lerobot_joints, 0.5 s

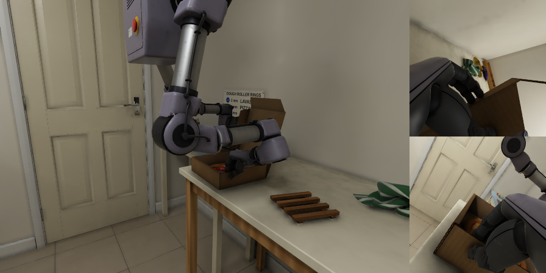R joints -21 4 113 65 -96 -86, 219 -98 52, -10 40 -91, -4 91 40, 0, tips 15 40 123, 21 53 125, 5 52 125, -11 52 122, -30 56 109. L joints 21 14 65 103 -96 18, 461 123 208, -56 -80 23, -74 60 29, 46, tips 15 -16 124, 23 -77 125, 5 -77 125, -13 -77 122, -34 -77 110. Torso joints 571. Base. Camera -250 -736 370, 48 85 -22, 87 -49 2
{"right_j1.pos": -20.9, "right_j2.pos": 3.8, "right_j3.pos": 112.8, "right_j4.pos": 64.5, "right_j5.pos": -95.5, "right_j6.pos": -86.2, "right_grip.pos": 0, "right_thumb_x.pos": 14.9, "right_thumb_y.pos": 40.4, "right_thumb_z.pos": 123.1, "right_index_x.pos": 20.9, "right_index_y.pos": 52.7, "right_index_z.pos": 124.7, "right_middle_x.pos": 5.0, "right_middle_y.pos": 51.9, "right_middle_z.pos": 125.1, "right_ring_x.pos": -11.2, "right_ring_y.pos": 52.1, "right_ring_z.pos": 122.0, "right_little_x.pos": -30.0, "right_little_y.pos": 56.2, "right_little_z.pos": 109.1, "left_j1.pos": 20.8, "left_j2.pos": 13.7, "left_j3.pos": 64.8, "left_j4.pos": 102.9, "left_j5.pos": -95.8, "left_j6.pos": 17.9, "left_grip.pos": 48, "left_thumb_x.pos": 15.4, "left_thumb_y.pos": -16.3, "left_thumb_z.pos": 124.2, "left_index_x.pos": 23.2, "left_index_y.pos": -76.8, "left_index_z.pos": 125.1, "left_middle_x.pos": 5.0, "left_middle_y.pos": -77.2, "left_middle_z.pos": 125.0, "left_ring_x.pos": -13.5, "left_ring_y.pos": -77.3, "left_ring_z.pos": 121.7, "left_little_x.pos": -34.4, "left_little_y.pos": -77.1, "left_little_z.pos": 109.5, "t1.pos": 571.1, "forward.pos": 0.0, "left.pos": 0.0, "turn_left.pos": 0.0}

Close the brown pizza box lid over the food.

{"right_j1.pos": -20.4, "right_j2.pos": 4.5, "right_j3.pos": 112.4, "right_j4.pos": 65.4, "right_j5.pos": -94.4, "right_j6.pos": -85.5, "right_grip.pos": 0, "right_thumb_x.pos": 21.6, "right_thumb_y.pos": 77.5, "right_thumb_z.pos": 101.1, "right_index_x.pos": 18.9, "right_index_y.pos": 32.2, "right_index_z.pos": 113.9, "right_middle_x.pos": 5.0, "right_middle_y.pos": 39.5, "right_middle_z.pos": 118.1, "right_ring_x.pos": -10.2, "right_ring_y.pos": 44.2, "right_ring_z.pos": 118.6, "right_little_x.pos": -30.1, "right_little_y.pos": 54.1, "right_little_z.pos": 108.1, "left_j1.pos": 13.6, "left_j2.pos": 14.8, "left_j3.pos": 77.5, "left_j4.pos": 104.8, "left_j5.pos": -94.0, "left_j6.pos": 10.5, "left_grip.pos": 47, "left_thumb_x.pos": 15.3, "left_thumb_y.pos": -15.8, "left_thumb_z.pos": 124.2, "left_index_x.pos": 23.2, "left_index_y.pos": -76.1, "left_index_z.pos": 125.3, "left_middle_x.pos": 5.0, "left_middle_y.pos": -76.8, "left_middle_z.pos": 124.9, "left_ring_x.pos": -13.6, "left_ring_y.pos": -77.6, "left_ring_z.pos": 121.8, "left_little_x.pos": -34.1, "left_little_y.pos": -77.3, "left_little_z.pos": 109.5, "t1.pos": 571.2, "forward.pos": 0.1, "left.pos": 0.0, "turn_left.pos": 0.0}
